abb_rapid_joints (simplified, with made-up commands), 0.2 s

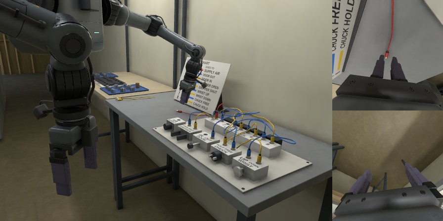R joints -34 97 8 136 -67 -14 136, 260 -383 157, 0 0 -100, 0 100 0, 94. L joints 65 74 -93 82 -77 -6 -103, 334 575 74, -23 9 -97, -37 -93 0, 22. Torso joints 574. Base. Camera 549 -805 456, -21 93 -30, 97 23 1
T_ROB_R: MoveAbsJ [-34.1,97.5,7.7,136.2,-66.5,-14.4,136.0], v10, fine, tool0;
T_ROB_R: g_MoveTo 94.0;
T_ROB_L: MoveAbsJ [65.4,74.3,-93.2,82.1,-76.5,-6.5,-103.5], v10, fine, tool0;
T_ROB_L: g_MoveTo 21.7;
Set_torso [573.8];
Set_base [0.0,0.0,0.0];

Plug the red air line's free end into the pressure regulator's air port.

T_ROB_R: MoveAbsJ [-34.2,97.5,7.7,136.2,-66.5,-14.4,136.0], v10, fine, tool0;
T_ROB_L: MoveAbsJ [63.9,71.4,-95.1,78.5,-78.0,-8.1,-105.3], v150, fine, tool0;
Set_base [0.0,0.1,0.0];
